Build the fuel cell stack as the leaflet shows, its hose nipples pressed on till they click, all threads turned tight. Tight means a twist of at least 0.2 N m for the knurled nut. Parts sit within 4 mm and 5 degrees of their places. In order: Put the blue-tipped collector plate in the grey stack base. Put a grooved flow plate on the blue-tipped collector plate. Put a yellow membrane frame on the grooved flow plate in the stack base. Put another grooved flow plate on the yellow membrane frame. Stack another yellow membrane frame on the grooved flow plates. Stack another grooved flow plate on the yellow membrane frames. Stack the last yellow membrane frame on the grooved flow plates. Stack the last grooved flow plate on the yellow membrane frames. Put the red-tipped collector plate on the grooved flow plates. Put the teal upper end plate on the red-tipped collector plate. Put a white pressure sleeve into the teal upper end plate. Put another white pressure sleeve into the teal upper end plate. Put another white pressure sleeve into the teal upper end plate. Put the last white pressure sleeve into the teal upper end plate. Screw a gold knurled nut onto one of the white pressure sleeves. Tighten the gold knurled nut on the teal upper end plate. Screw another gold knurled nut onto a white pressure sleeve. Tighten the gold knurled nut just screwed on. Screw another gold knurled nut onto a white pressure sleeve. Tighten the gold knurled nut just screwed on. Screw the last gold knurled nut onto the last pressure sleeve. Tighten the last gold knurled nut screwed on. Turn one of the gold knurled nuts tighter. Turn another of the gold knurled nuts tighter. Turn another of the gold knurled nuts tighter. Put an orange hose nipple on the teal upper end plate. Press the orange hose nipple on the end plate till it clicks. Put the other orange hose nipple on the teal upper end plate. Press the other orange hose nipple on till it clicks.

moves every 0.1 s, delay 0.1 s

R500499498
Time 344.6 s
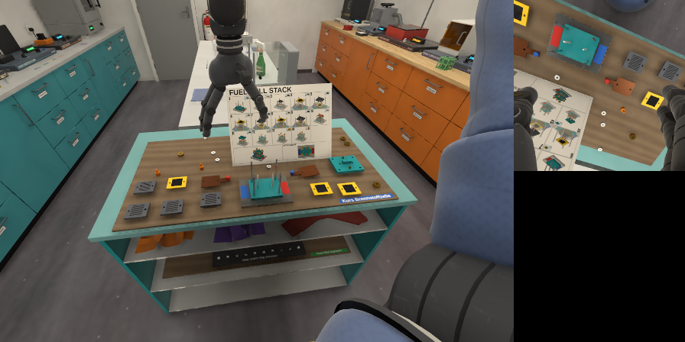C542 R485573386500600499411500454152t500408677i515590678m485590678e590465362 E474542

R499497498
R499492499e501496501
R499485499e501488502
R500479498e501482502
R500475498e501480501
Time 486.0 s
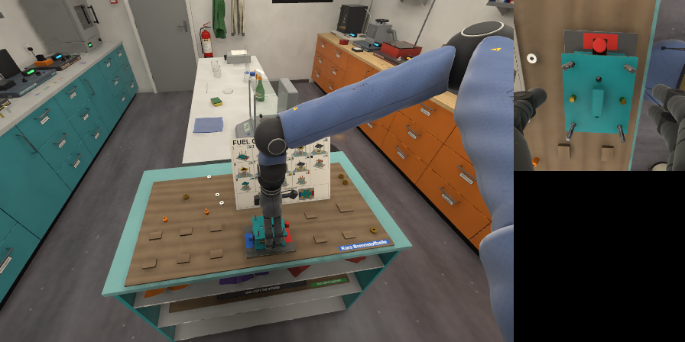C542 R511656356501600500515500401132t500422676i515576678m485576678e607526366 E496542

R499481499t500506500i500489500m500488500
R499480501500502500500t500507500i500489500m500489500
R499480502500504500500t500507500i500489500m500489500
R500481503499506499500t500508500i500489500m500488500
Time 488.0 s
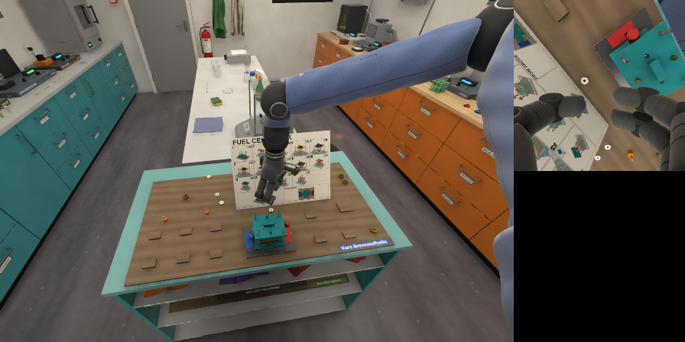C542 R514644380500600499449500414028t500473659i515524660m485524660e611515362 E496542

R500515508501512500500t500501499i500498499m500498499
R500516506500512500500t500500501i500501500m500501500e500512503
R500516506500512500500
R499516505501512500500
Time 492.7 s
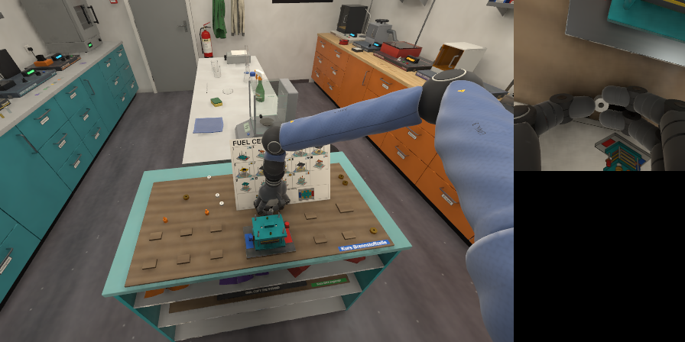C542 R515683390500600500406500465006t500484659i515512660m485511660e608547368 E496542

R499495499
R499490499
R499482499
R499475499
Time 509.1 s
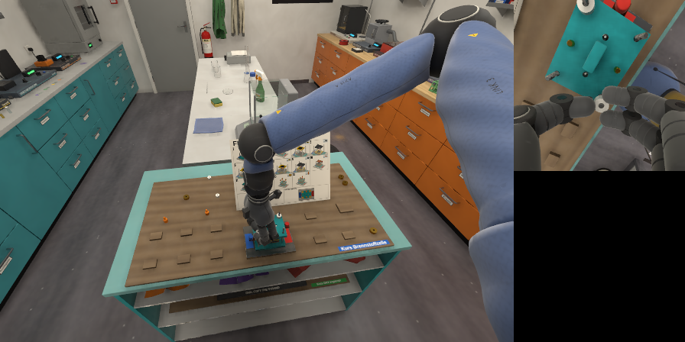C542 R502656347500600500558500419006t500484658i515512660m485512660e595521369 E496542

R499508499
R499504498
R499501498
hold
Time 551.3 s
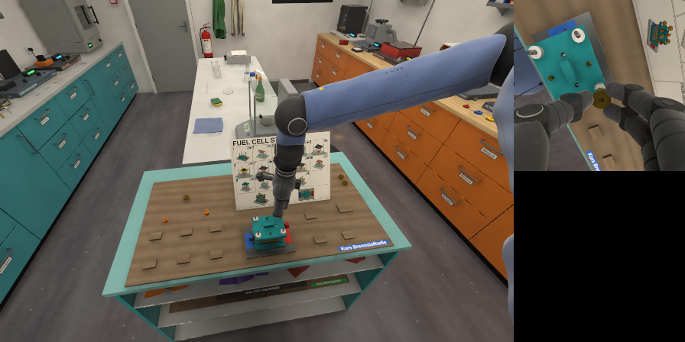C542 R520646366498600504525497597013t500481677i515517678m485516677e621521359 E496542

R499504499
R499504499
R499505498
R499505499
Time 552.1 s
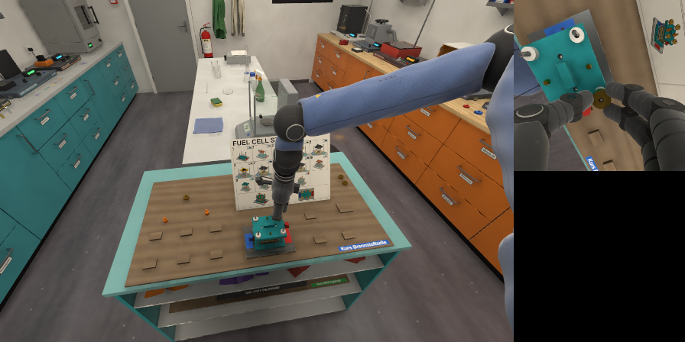C542 R520651366498600504525497597013t500481677i515517678m485516677e620525360 E496542

R499503499
R499498499
hold
hold
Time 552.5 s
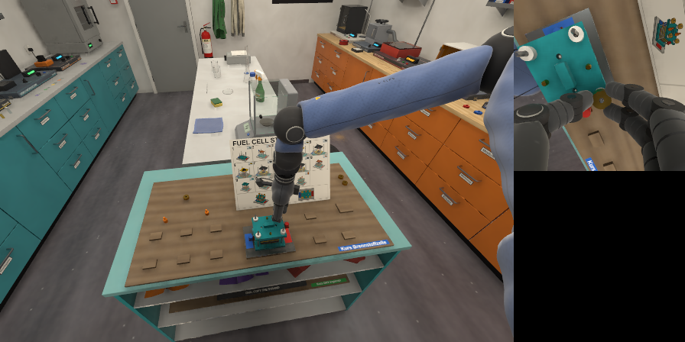C542 R520652366498600504525497597013t500481676i515517678m485517677e620525360 E496542

hold
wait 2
R498499499498508499500
R498499500496518499500
R498499500496532499500
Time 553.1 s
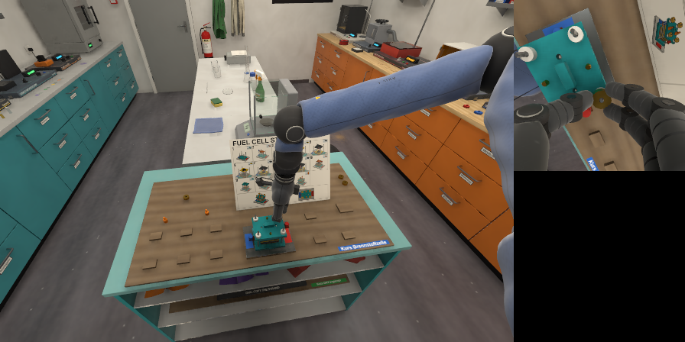C542 R520652366499600503529498596013t500481676i515517678m485517677e620526360 E496542

R498499500498543500500
R498499500500548500500e503506500
R499499500501548500500
R499499500500548500500
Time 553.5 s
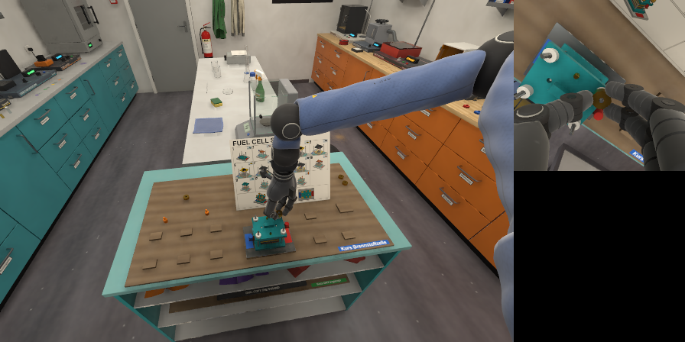C542 R519652366500600499575501566013t500481677i515516678m485517677e620528361 E496542

R499499500500549500500
R499499500500549500500e503508500
R499499499501548500500
R500499499501548501500
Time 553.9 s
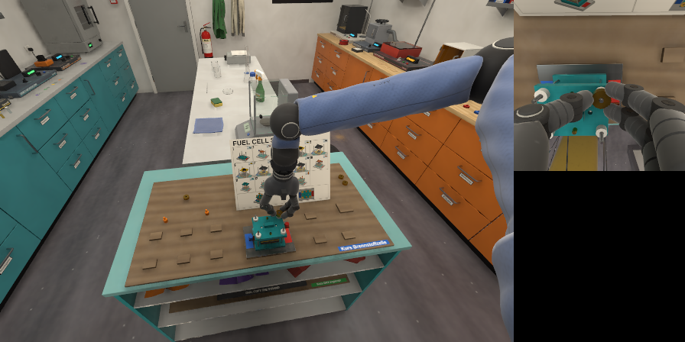C542 R519652366500600499600500501013t500481677i515516678m485517677e620531361 E496542

R500499499500548501500e506508497
R500499499500548500500
R500499499500549500500
R500499499500549500500t500509497i500496499m500495498e505506499
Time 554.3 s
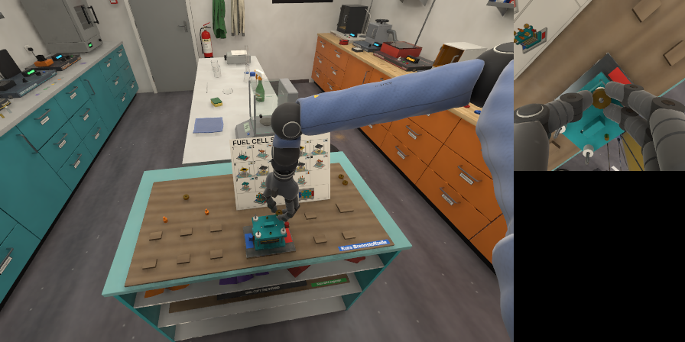C542 R520651367500600500577500436013t500481677i515516678m485516677e621533361 E496542

R500499499500548500500
R500499498500548500500
R500499498500549501500e505508498
R500499498500548501500e504498498
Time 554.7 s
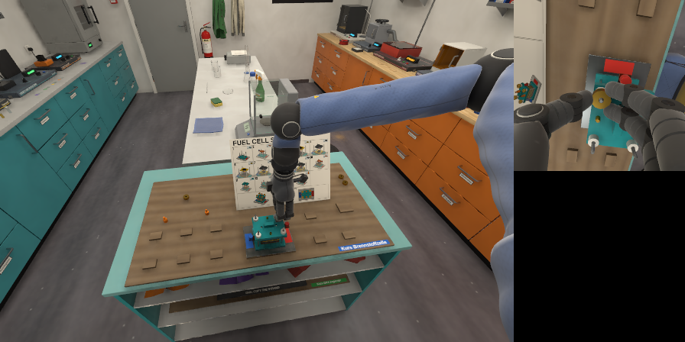C542 R520652367500600500516500401013t500481677i515516678m485516677e622536361 E496542

R500499498500547500500e500487499
R500499497500547500500
R500499497500547500500e503502499
R500499497500548501500
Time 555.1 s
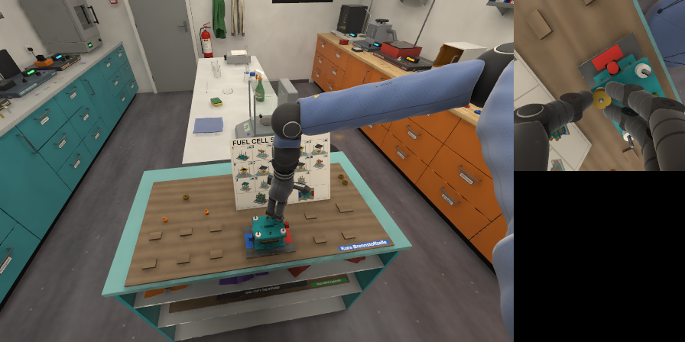C542 R520652367500600500449500414013t500481677i515516678m485516677e622533361 E496542

R499499497500548501500e503507499
R499499497500547501500
R499499497500547500500e498493500
R499499497500547500500e497487500
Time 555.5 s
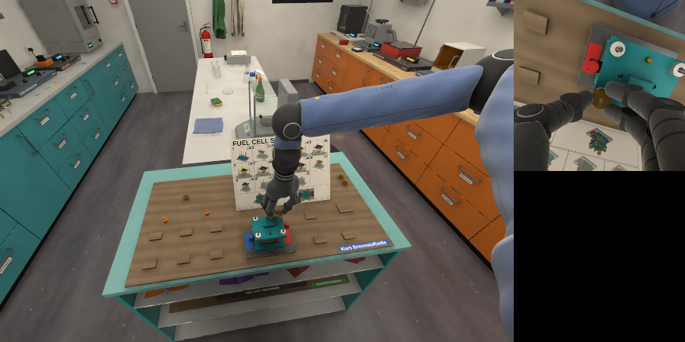C542 R521652366500600500406500467013t500481677i515516678m485517677e623536360 E496542

R498499497500548501500
R498499497500549501500e505504498
R498499498500548501500
R497499498500548500500
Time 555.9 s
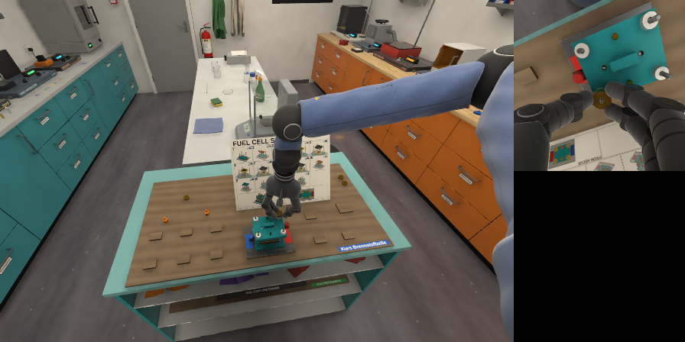C542 R521652366500600500407500536013t500481677i515516678m485517677e622533361 E496542

R497499498500549501500e504508499
R497499498500548501500
R498499499500536500500
R498499499500517500500
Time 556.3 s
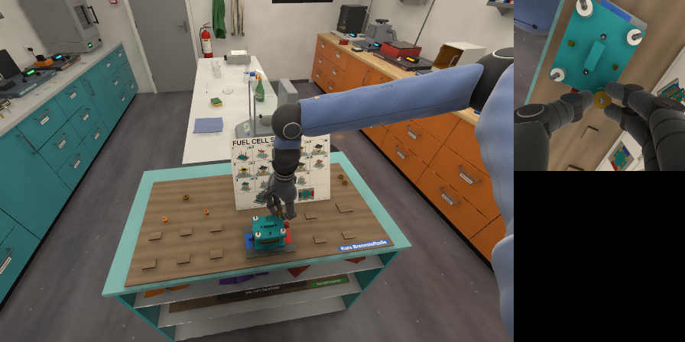C542 R520652366500600500452500588013t500482677i515517678m485517677e622536361 E496542

hold
hold
Rt500506498i500497499m500495499
Rt500502500i500499500m500499500e501493499
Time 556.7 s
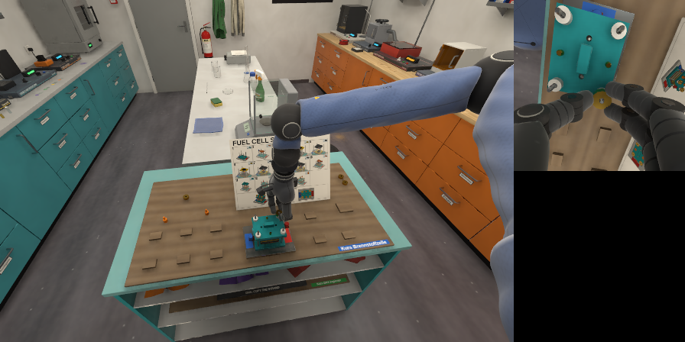C542 R520652366500600500466500594013t500482677i515517678m485517677e622537361 E496542

Rt500499500i500501500m500501500
Rt500498500i500502500m500502500e501493499
R499499499500500500500t500497500i500504500m500504500
R499499499t500497500i500504500m500504500
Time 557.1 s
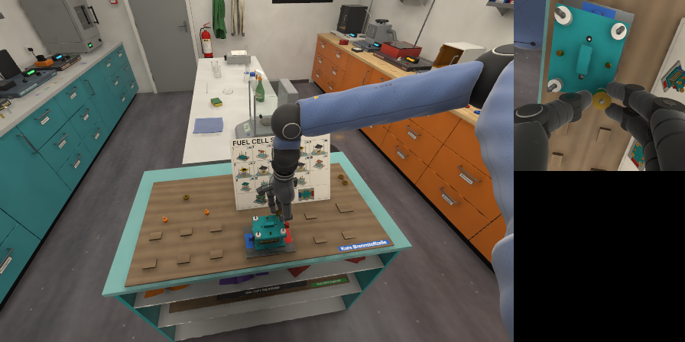C542 R520652366500600500466500594017t500479677i515518678m485519678e622534361 E496542

Rt500497500
Ri500502500m500501500
hold
Ri500501500
R499498499500499500500
R499497499500493500500
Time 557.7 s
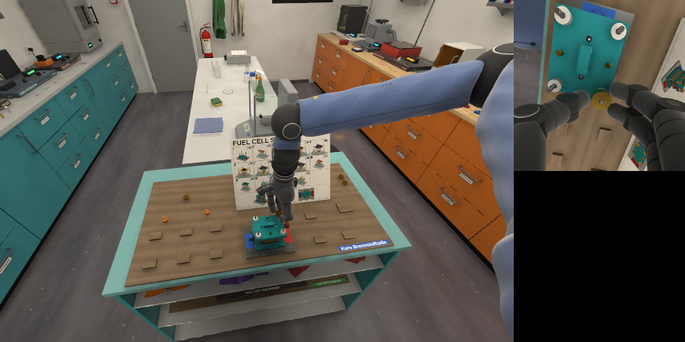C542 R520652366500600500466500594024t500476677i515522678m485522678e622533361 E496542

R499495499500484500500
R500494499500469499500
R500494499500457499500e500492499
R499495500500451500500e501491498
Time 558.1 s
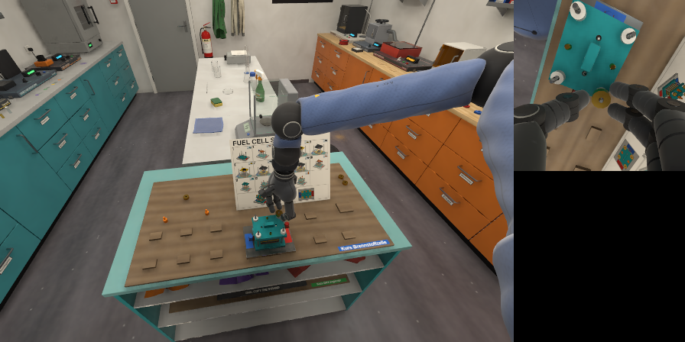C542 R520651366500600500444500583024t500476677i515522678m485522678e622532361 E496542

R499496500500451500500e501492498
R499498499500451499500e502495499
R499498499500450499500
R499498500500450500500e501495498
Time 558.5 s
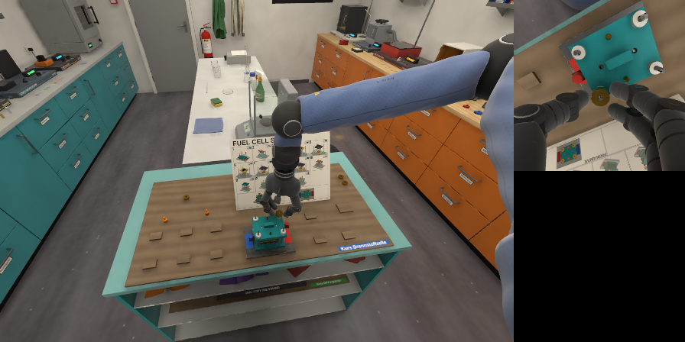C542 R520650366500600500403500526024t500476677i515522678m485522678e621529360 E496542

R499499500500451500500
R499499499501451500500e499495499
R498499499501451499500
R498499500500451499500e498494500
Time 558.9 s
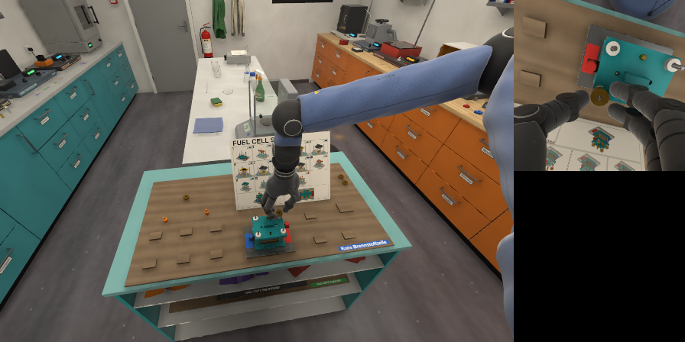C542 R520650366500600500411500455024t500476677i515522678m485522678e620526360 E496542

R499500499500450499500
R499499499500450500500e500494498
R498499499500451500500
R498499499500451499500
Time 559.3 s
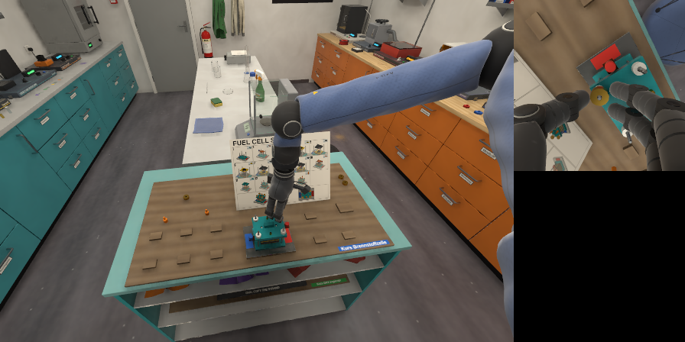C542 R520650366500600500463500407024t500476677i515522678m485522678e619523360 E496542

R499499499500451499500e497495500
R498499499500451500500
R498499499500450500500e499493499
R499499498500450500500
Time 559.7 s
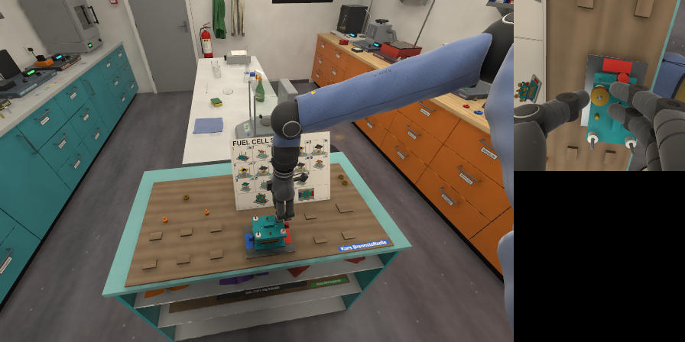C542 R520650366500600500533500406024t500476677i515522678m485522678e618520360 E496542

R499499498500451499500e499492499
R499500498500451499500
R498499499500450500500e498493499
R499499498500450500500
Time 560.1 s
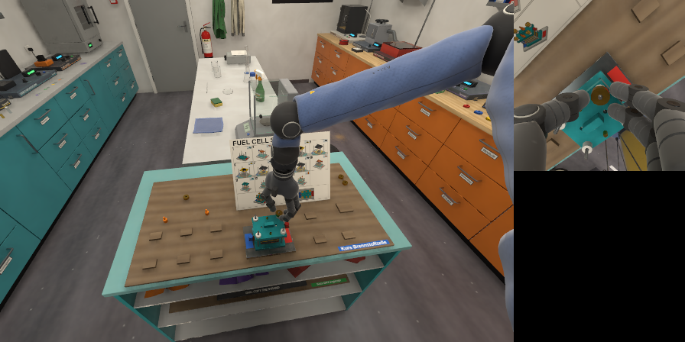C542 R520650366500600500588500452024t500476677i515522678m485522678e615516360 E496542

R500499498500451500500
R499499498500451500500e497494499
R499499498500451500500
R499499498501450499500
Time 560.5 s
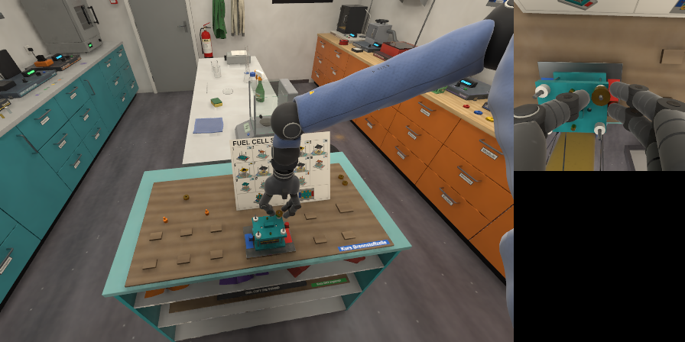C542 R520651366500600499598500522024t500476677i515522678m485522678e614513360 E496542

R500499498501450499500e497493499
R500500499500452499500
R500501499499456500500e499493498
R500503499500463500500
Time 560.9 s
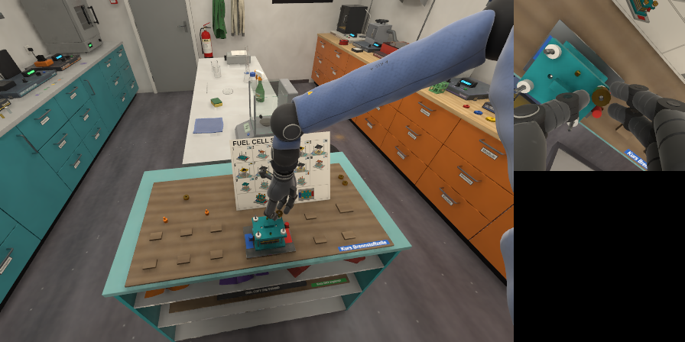C542 R520651366500600500559500581024t500476677i515522678m485522678e612510360 E496542

R500504499500475500500
R499504499500486500500
R499502499
hold
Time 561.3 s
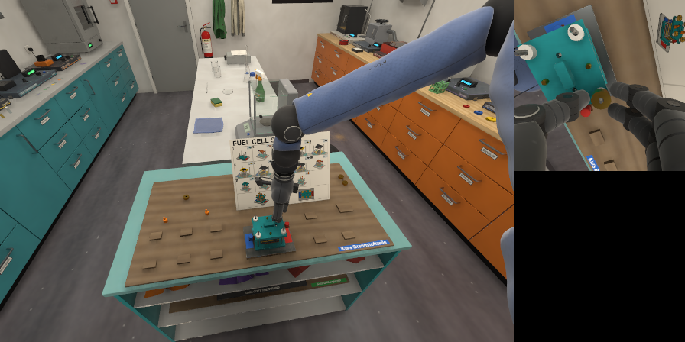C542 R520653366500600500523500597024t500476677i515522678m485522678e611508360 E496542

hold
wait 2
Rt500506499i500495500m500495500
R499499498500502500500
R499499498500506500500t500506500i500495500
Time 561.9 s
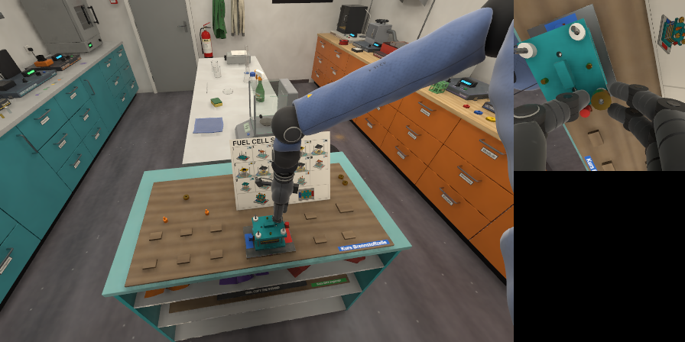C542 R520653366500600500522500598022t500477677i515522678m485521678e611509360 E496542

R499499499500511500500t500499500i500494500m500495500
R498499499500523500500t500499500i500499500m500495500
R498499499500534500500t500502499i500498499m500499500
R499499499500542500500t500510497i500494498m500495498e504508501
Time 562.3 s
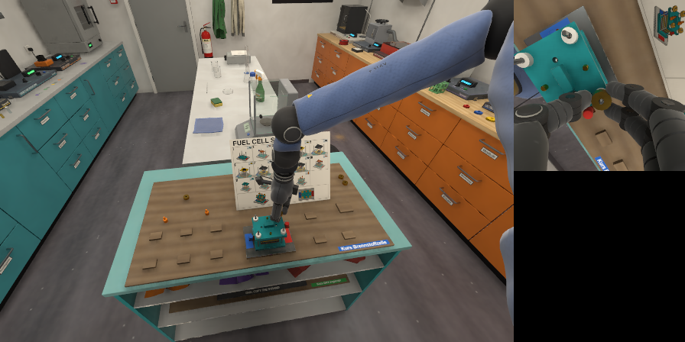C542 R520653366500600500540500592016t500479677i515517679m485517679e612510360 E496542

R499499499500547500500t500516494i500489495m500490495
R498499499500550500500t500520492i500486494m500486494
R499499500500550500500i500486494e507511500
R500499500501550500500
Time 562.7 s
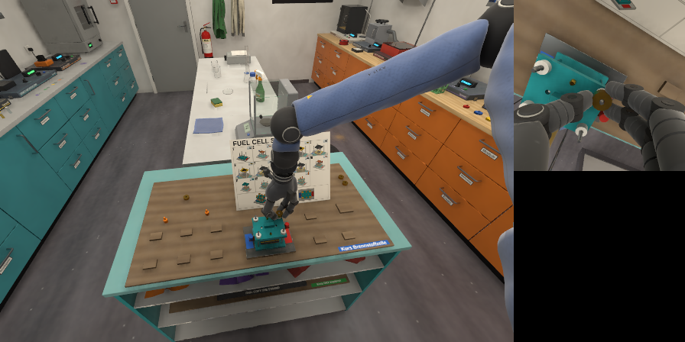C542 R520654366500600499588500548012t500482676i515516678m485517678e613514361 E496542

R500499500501550500500
R500498500500550500500e507510500
R500498499500549500500
R500499499500549500500e505509500
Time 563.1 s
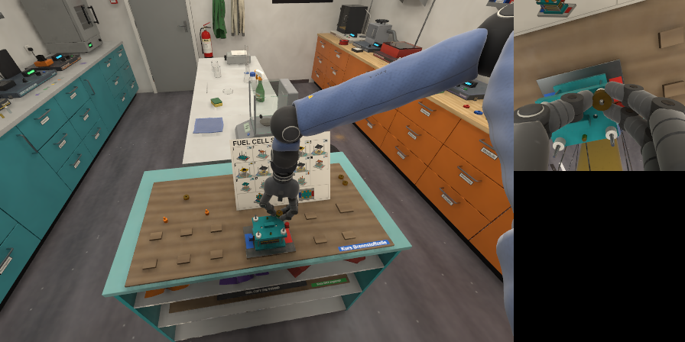C542 R520654366500600500598500478012t500482676i515516678m485516678e615518361 E496542

R500499499500550501500
R500498499500550500500e507510499
R500498499500550500500
R500499499500550500500e506507499
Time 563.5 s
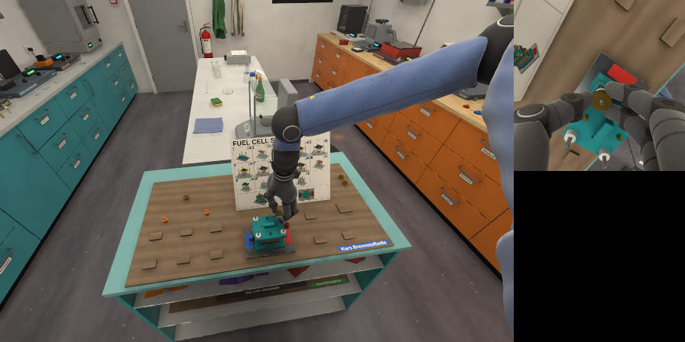C542 R520654367500600500559500419012t500482677i515516677m485516678e617521361 E496542

R500499499500550500500
R500498498500549500500
R500498498500549500500e507509499
R500499498500550500500
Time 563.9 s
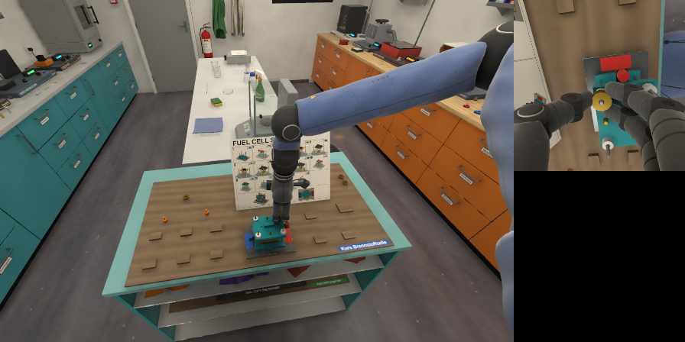C542 R520653367500600500490500401012t500482677i515516677m485516678e619524361 E496542

R500499498500550500500
R500498498500549500500e505510499
R500499498500549500500
R500499498501550500500e505507499
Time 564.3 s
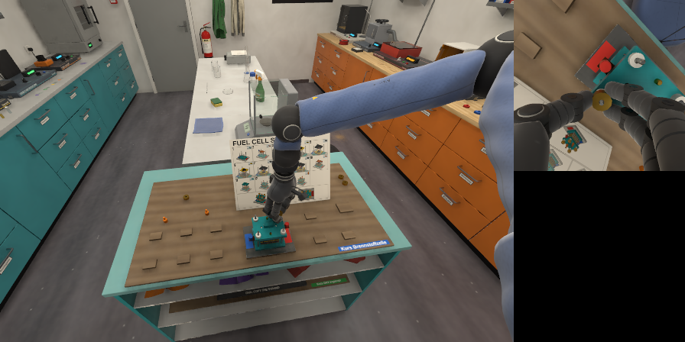C542 R520654367500600500427500432012t500482676i515516677m485516678e620528361 E496542

R499498498501550500500
R499498498500549501500e506508498
R499499498500549501500
R499499498500550500500e503508500
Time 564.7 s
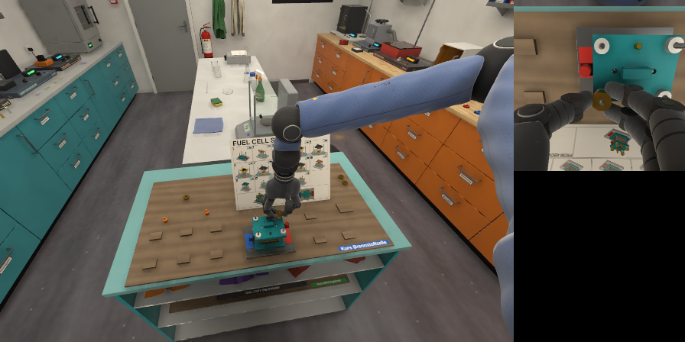C542 R521654366500600500400500498011t500482676i515516678m485516678e621531361 E496542

R499498498500550500500
R498499498500537500500
R499499499500517500500
R499498499
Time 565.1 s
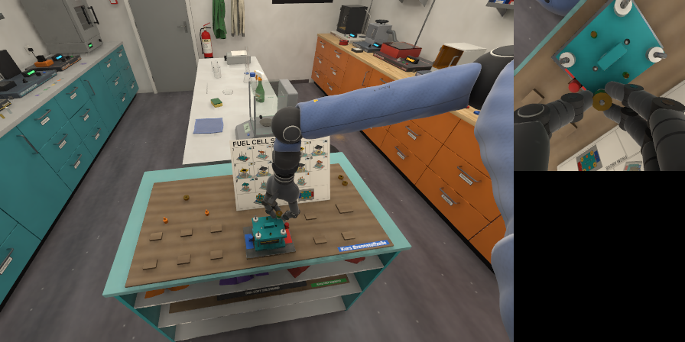C542 R521654366500600500420500560011t500482676i515516678m485516678e622535361 E496542

Rt500516493i500488496m500490496
R499498499501500500500t500517493m500489496
Rt500508497i500494498m500495498e503496498
R499498499500500500500t500499500i500500499m500499500e499491499
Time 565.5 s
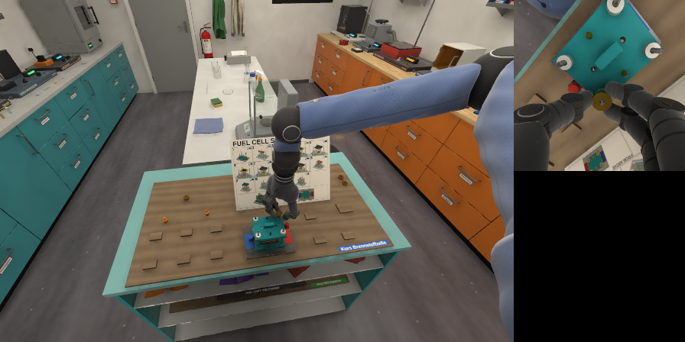C542 R521654366500600500422500563012t500482676i515516678m485516678e622535361 E496542

Rt500498500i500501500m500501500e499491499
Rt500497500i500502500m500502500
Rt500497500i500503500m500504500
Rt500495500i500506500m500505500
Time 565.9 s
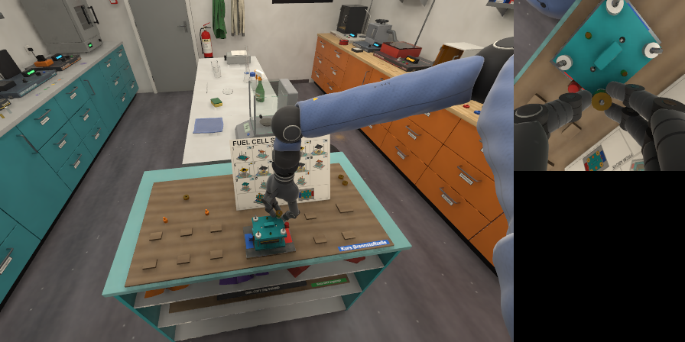C542 R521653366500600500422500563016t500479677i515518678m485518678e621531361 E496542

Ri500506500m500505500
Rt500498500i500503500m500503500
hold
hold
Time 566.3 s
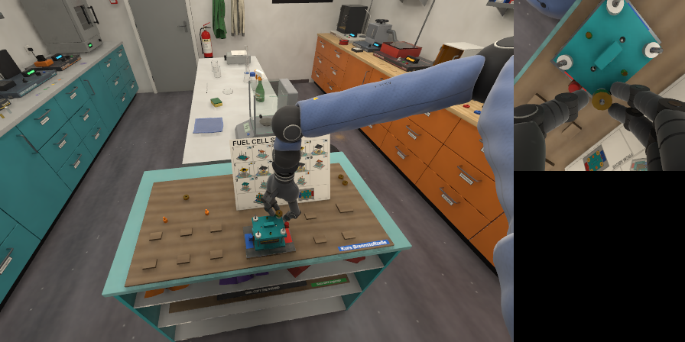C542 R521653366500600500422500563026t500475677i515524678m485524678e621531361 E496542

R499498499e502498499
R499497499e500492499
R499493499e500489498
R499487499e502490497
R496479500500496500500e500487497
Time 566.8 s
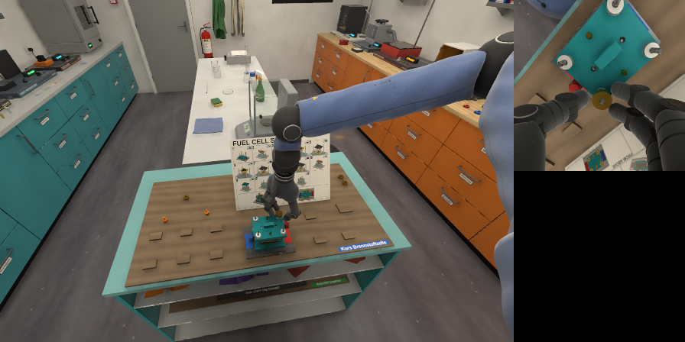C542 R521653366500600500422500563026t500475677i515524678m485524678e620528361 E496542

R490473502500491500500e493468497
R477474508500483500500e476463502
R462479515500476499500e463473510
R451488519500470499500e454489516
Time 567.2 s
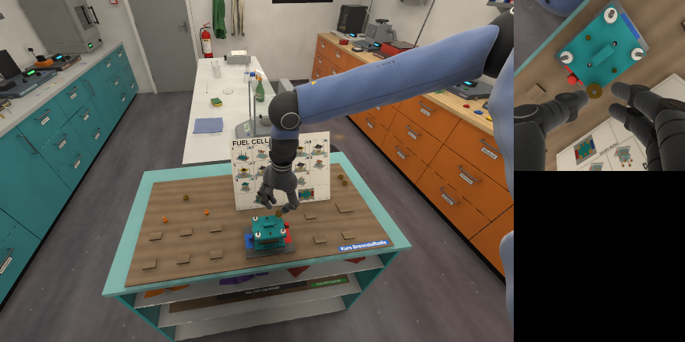C542 R516643368500600500414500552026t500475677i515524678m485524678e615516360 E496542

R448496521500464500500e451494516
R448502521500460500500e450496515
R449505520500459500500e449497513
R449509520501459500500e449502512
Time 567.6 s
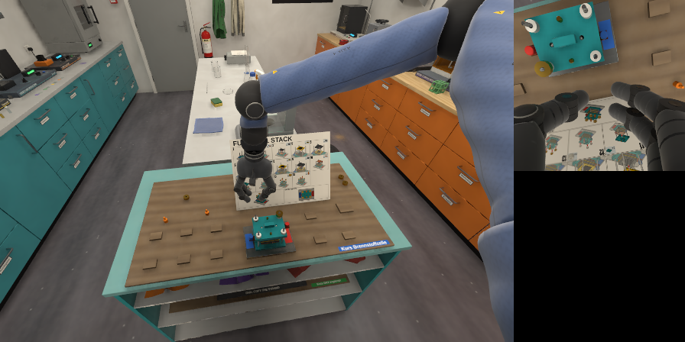C542 R496641376500600499400500504026t500475677i515524678m485524678e594511366 E496542

R450512520501459500500e452512512
R451515520501459500500
R451517519501459500500
R451517519501459500500
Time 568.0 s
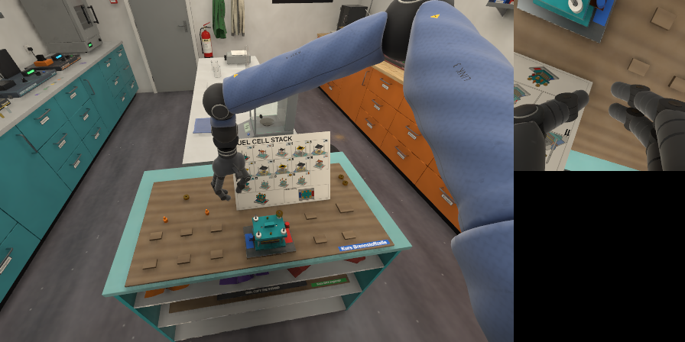C542 R475646385501600499416500446026t500475677i515524678m485524678e571513371 E496542

R450517519501459501500e445505502
R451517520501460501500e443504499
R451516520501459500500
R451517519501459500500
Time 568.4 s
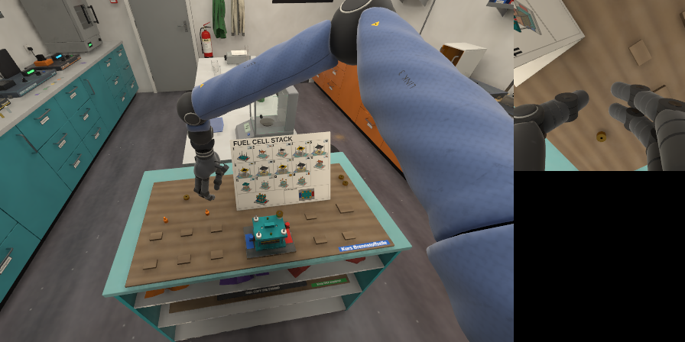C542 R454654393500600499461499408026t500475677i515524678m485524678e547515371 E496542

R451517520501459501500
R453517520501462501500e447521493
R455517519501467500500e455534495
R462518515501474500500e465541497
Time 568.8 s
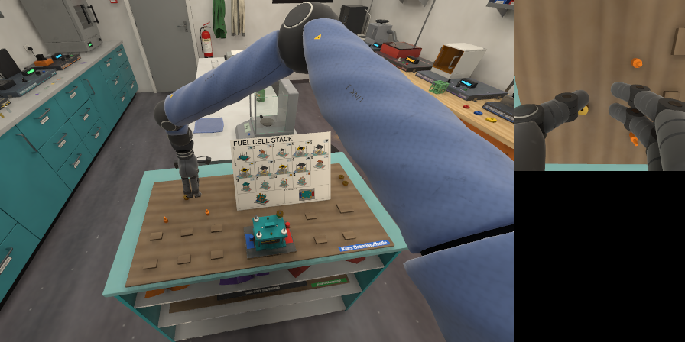C542 R434662401500600499518499402026t500475677i515524678m485524678e523520367 E496542

R471518511501481500500e473538497
R482515507502489501500e482530498
R492512503e492523500
R499507500501499500500e500518502
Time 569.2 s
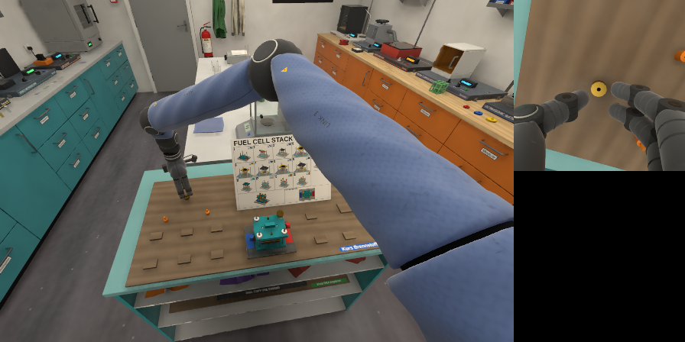C542 R420669406500600499547499411026t500475677i515524678m485524678e511534366 E496542

Re499512501
hold
hold
R500499499
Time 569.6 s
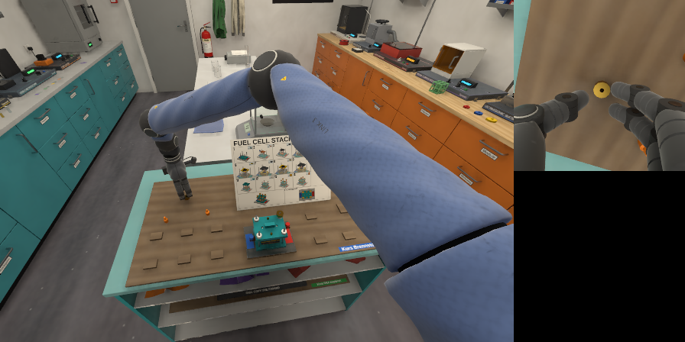C542 R420671407500600500547500412026t500475677i515524678m485524678e511538366 E496542

hold
hold
R502500499
hold
hold
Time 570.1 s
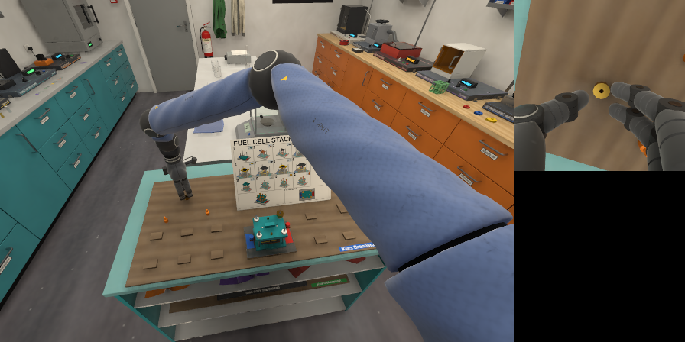C542 R420672407500600500547500412026t500475677i515524678m485524678e511538366 E496542

hold
R500503498t500497500i500502500m500502500
R500508498
R500511498t500498500i500502500m500502500
R499511499
